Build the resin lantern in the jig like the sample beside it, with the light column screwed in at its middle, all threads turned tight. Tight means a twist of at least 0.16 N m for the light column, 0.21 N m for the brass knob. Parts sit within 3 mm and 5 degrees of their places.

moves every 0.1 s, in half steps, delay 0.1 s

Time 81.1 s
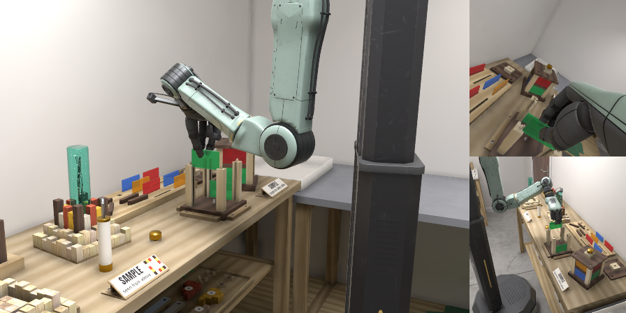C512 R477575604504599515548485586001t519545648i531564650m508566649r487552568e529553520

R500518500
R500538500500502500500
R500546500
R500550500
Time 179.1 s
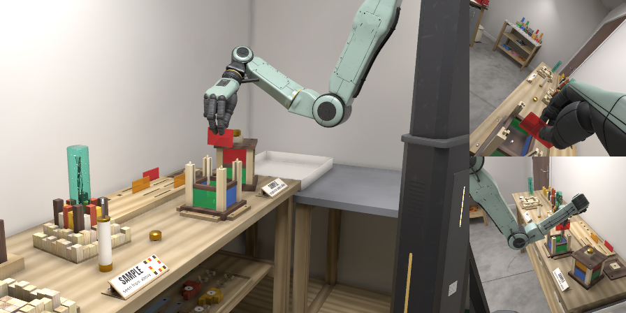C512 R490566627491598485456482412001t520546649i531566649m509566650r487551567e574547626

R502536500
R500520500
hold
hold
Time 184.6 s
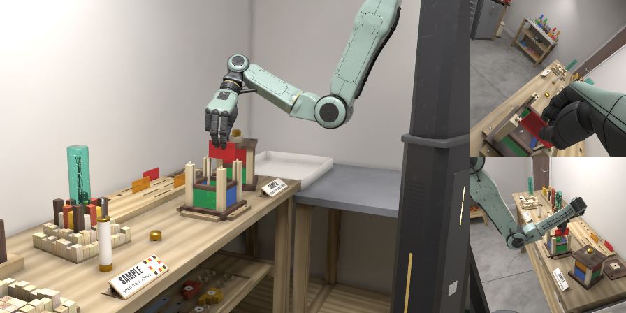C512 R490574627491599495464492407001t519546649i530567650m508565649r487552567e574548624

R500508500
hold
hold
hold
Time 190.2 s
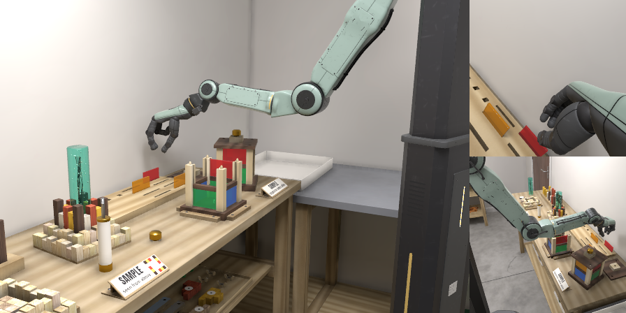C512 R433588673474596506407473523016t519539649i531574650m508574650r487548579e555538631

R462558529503532505500
R475558518503526505500
R489552507503520503500
R498534498
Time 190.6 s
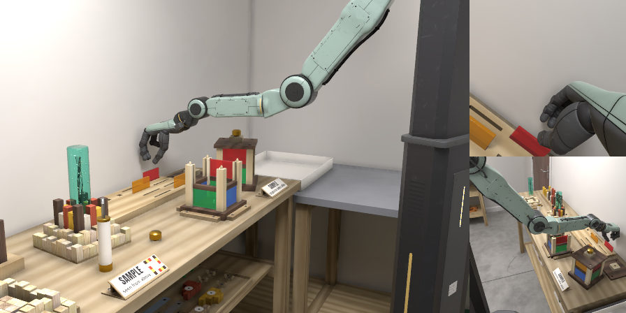C512 R427600678473595512414470542016t519539649i531574650m508573650r487548579e548533632

hold
R500502500
hold
hold
R500508500e500508500
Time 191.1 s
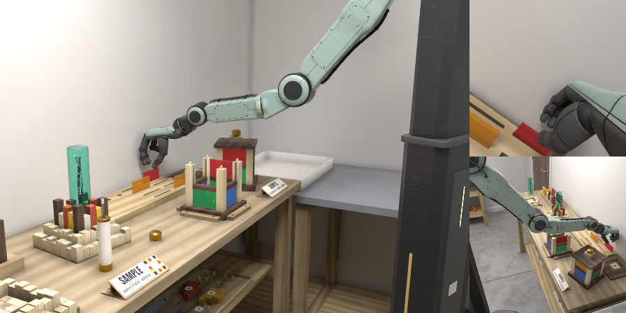C512 R426601678472595513415469542016t519539649i531574650m508573650r487548579e547533631

R500524500m500501500e500522500
R500534500e500534500
R500534500e502536498
R500524500e502526498
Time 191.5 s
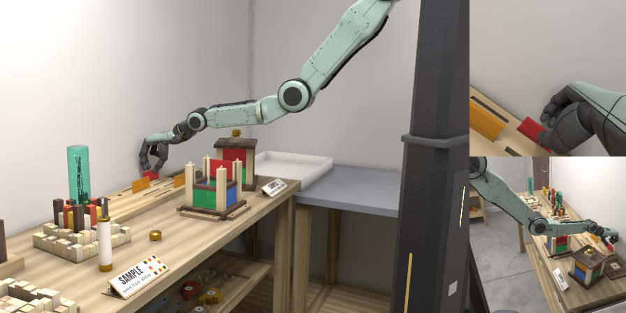C512 R427608678472595513415469542016t519539649i531574650m508574650r487548579e547539631

hold
hold
hold
R500500502500502500500
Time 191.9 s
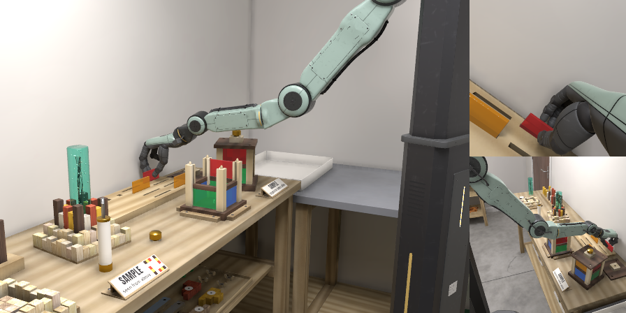C512 R427609678472595513415469542016t519539649i531574650m508574650r487548579e547540631

hold
R500500500500500500500t500503500i500497500m500497500
Rt500505500i500495500m500495500
Rt500505500i500495500
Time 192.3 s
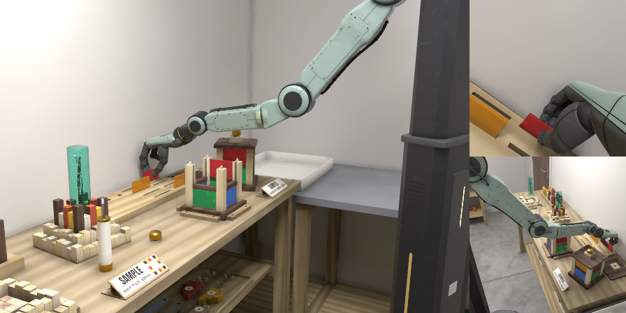C512 R427609678472595514415469542011t519541649i531571650m508571650r487548579e547540631

Rt500505500i500495500m500495500
Rt500505500i500495500m500495500
Rt500500499i500494500m500495500
Rt500504499i499498499m499499499
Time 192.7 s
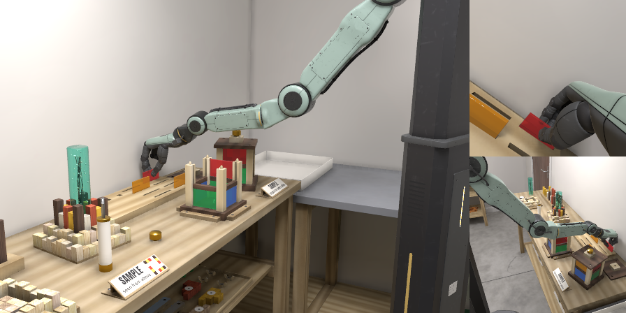C512 R427609678472595514415469542004t519543649i531566651m509567650r487548579e547540631

Rt501511496i499496498m499497498r500500498
Rt502519494i498495497m499495497r500500496
Rt502519493i498493497m500493496
R500492500i498492497m500492496r500500496
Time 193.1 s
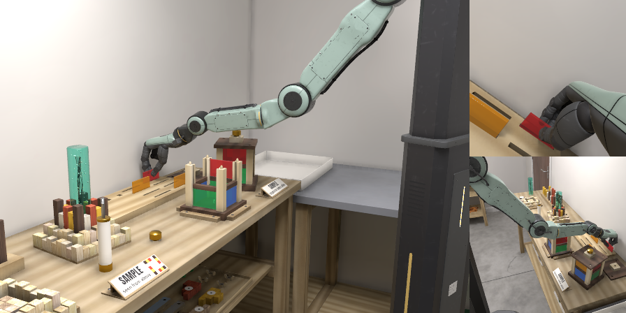C512 R427609678473595514415469543002t519546648i530566650m508567650r487548576e547540631

R498476500r500500497
R500460500500496500500t502517494r500500497
R503446495500490500500r500501497
R511436485500482498500
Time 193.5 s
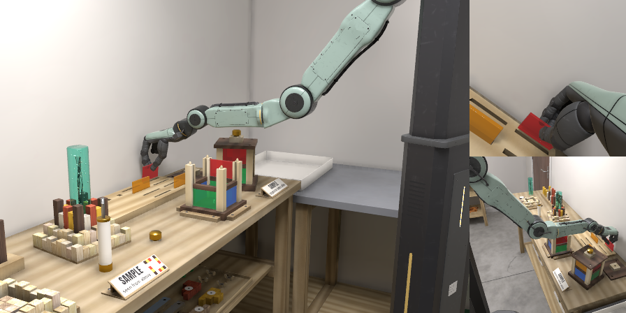C512 R427601678472595513413469539001t519546648i530566650m509566649r487549572e550542631

R524430470500474498500r500501497
R535430455500468498500
R542442441497466497500r500501497
R543452437497464497500
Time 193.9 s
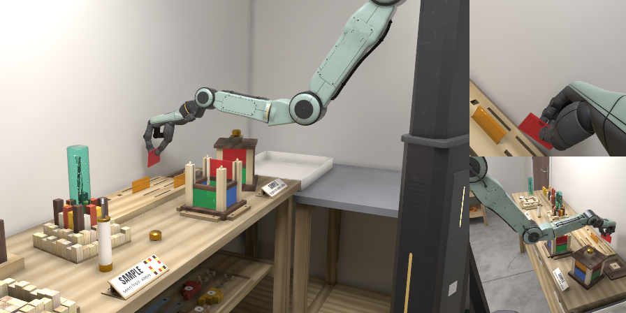C512 R434586668471596506406471519001t519546648i530566650m509566649r487550569e558547629

R543460437499464496500
R543464439499464496500r500501499
R543466439499464494500
R543468439499464494500
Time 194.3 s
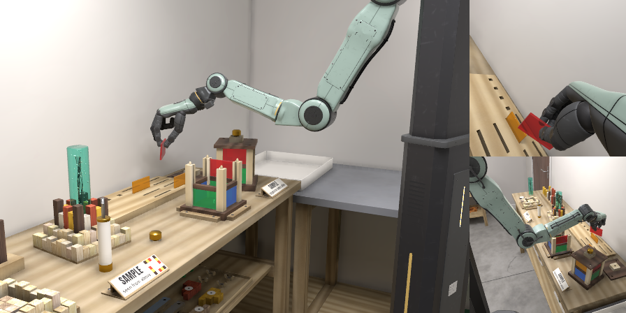C512 R444577654473596499404473493001t519546648i530566650m509566649r487551567e564551627

R540466442499464496500
R540468442499464496500
R540468442499464494500
R540468442499464494500
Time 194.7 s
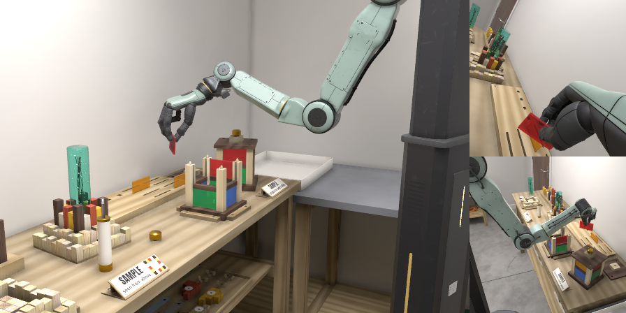C512 R453570640477597493409476467001t519546648i530566650m509566649r487551567e566552626

R540466442499464496500
R540468440499464496500
R542466439501464496500
R541466437501464496500
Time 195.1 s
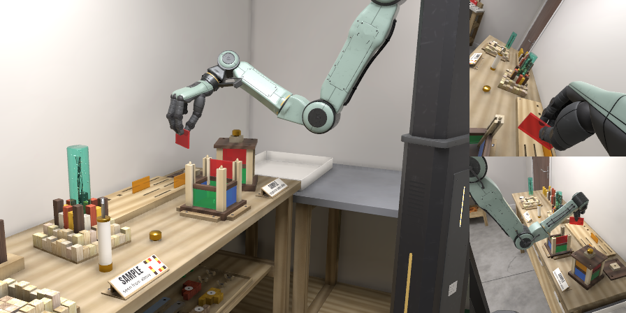C512 R462562627481598489421478443001t519546648i530566650m509566649r487551567e565552625

R541464435501464494500
R543466435501464494500
R544474432501466496500
R543492435499468496500
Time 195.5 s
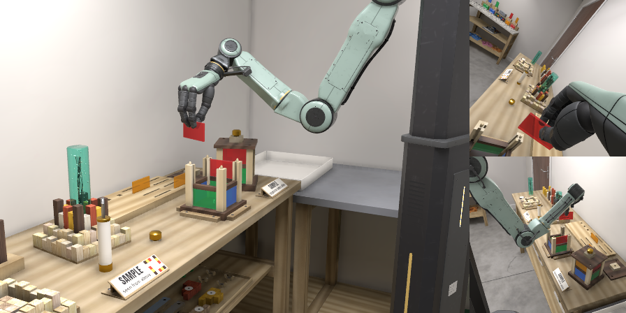C512 R472555612486598487438481424001t519546648i530566650m509566649r487551567e563551623

R537520446499472496500
R526544461502474498500
R513560476502476498500
R506562490500482498500
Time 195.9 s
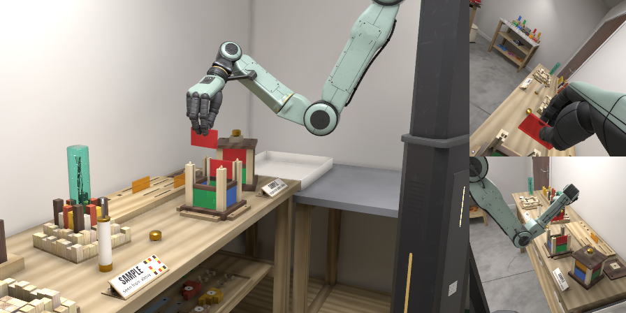C512 R478563603491599486455483412001t519546648i530566650m509566649r487551567e565553620

R502550498
R500532500
R500514500500500500500
hold
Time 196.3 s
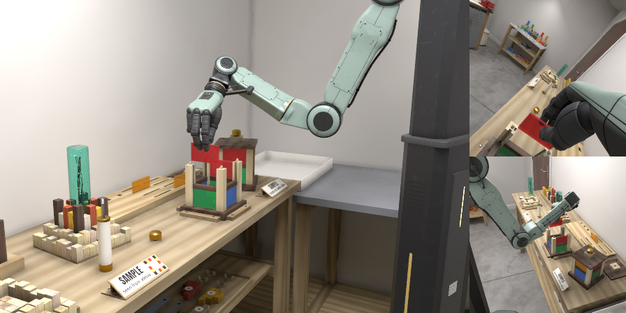C512 R479571603492598485458483411001t519546648i530566650m509566649r487551567e567553619

hold
R500500502
R502502502
R503504503498502498500
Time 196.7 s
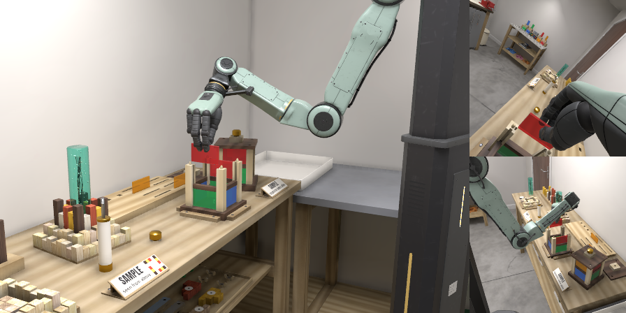C512 R479571603492598485458483411001t519546648i530566650m509566649r487551567e568554619

R501506504496502499500
R500508502
R500508500
R500510500
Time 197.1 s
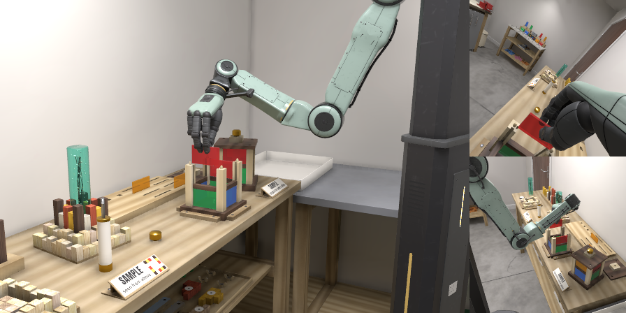C512 R479573603492598483457481412001t519546648i530566650m509566649r487551567e568554619

R500512500
R502510500
hold
hold
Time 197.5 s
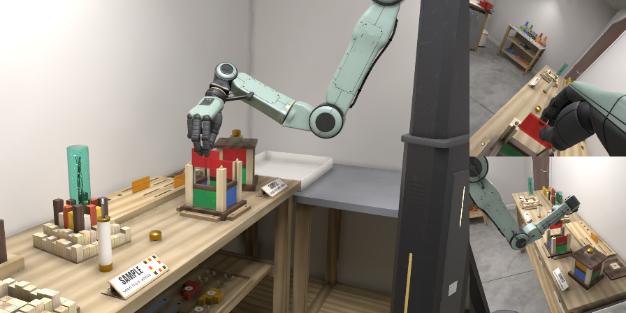C512 R479575603492598483457481412001t519546648i530566650m509566649r487551567e569554619

R500518500500502500500
R500538500
R500546500
R500546500
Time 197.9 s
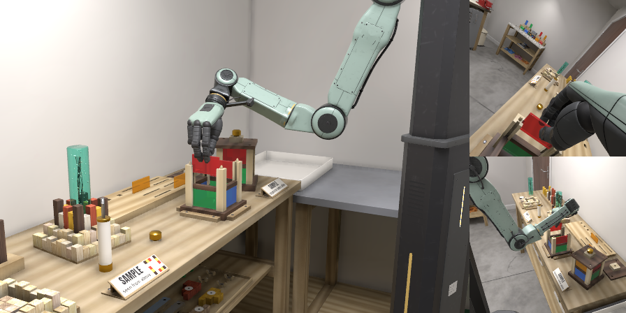C512 R479582603492598483457481412001t519546648i530566650m509566649r487551567e571555619

R502538500
R502524500
R500510500
hold
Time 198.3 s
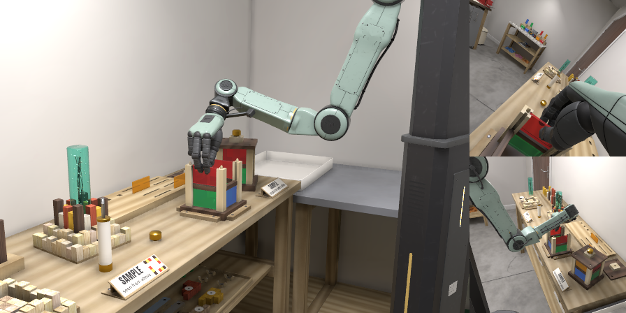C512 R479588603492598483456481412001t519546648i530566650m509566649r487551567e573555618

R500500500
hold
Rt501513496i499494498m499495498
Rt500504499i500498499m500498499
Rt500499500i500501500m500501500
hold
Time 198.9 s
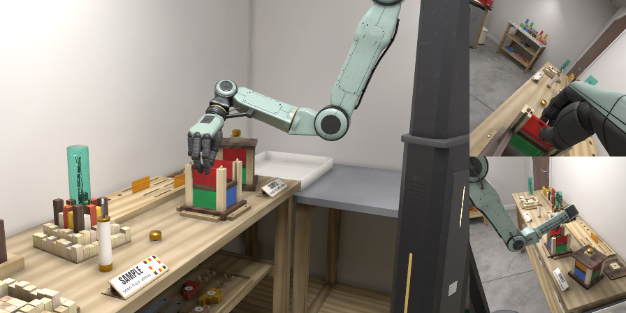C512 R479588603492598483456481412003t519544649i530567650m509567649r487551567e573555618

Ri500501500m500501500
Rt500500499i500501500m500501500
Rt500497500i500503500m500503500
Rt500494500i500506500m500506500r500499504
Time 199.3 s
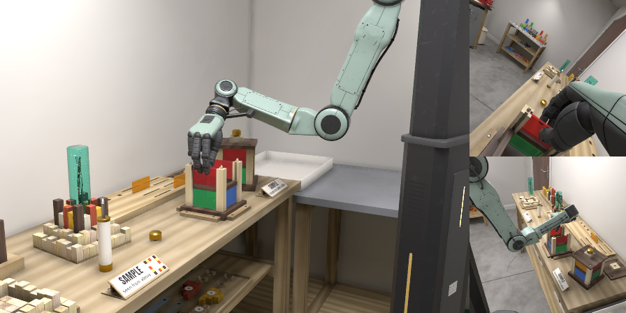C512 R479588603492598483456481412006t519543648i530568650m509569649r487551567e573555618

Ri500505500m500505500r500497507
Rt500498500r500498509
Rr500499507
Rr500500505
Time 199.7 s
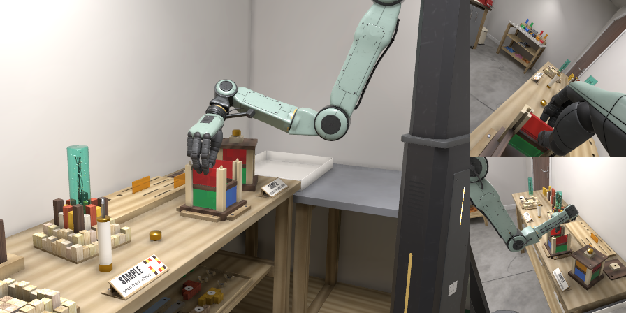C512 R479588603492598483456481412016t519539648i530573650m509574649r487549576e573555618

Rr500500503
hold
Rr500500501
R500498502
R500482502
R500464500
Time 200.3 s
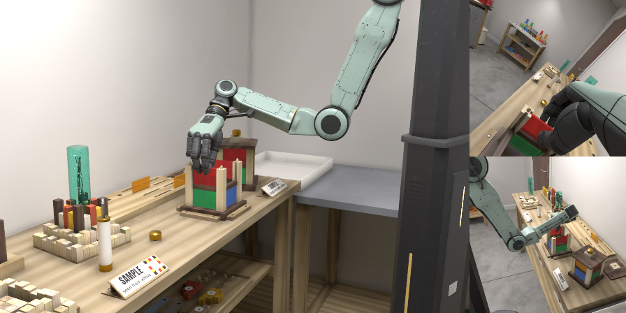C512 R479587603492598483456481412015t519539648i530573650m509574649r487549579e572555618

R500456500500504500500
R500450502500510500500
R498438509500518500500
R492432520500528500500
